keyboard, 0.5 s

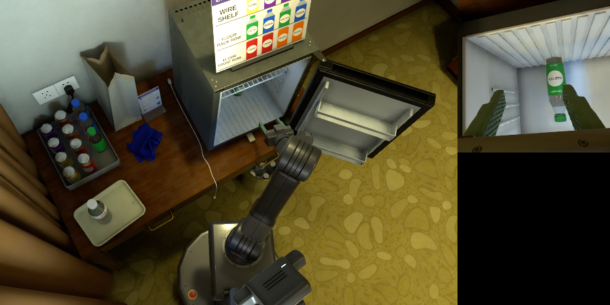R 293 1419 724, -25 50 83, -96 -1 -29, 66. Base. Camera 2343, 8 92 38, 100 -9 0

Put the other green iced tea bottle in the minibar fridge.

> a82 r36 s77 k19 q13 l8
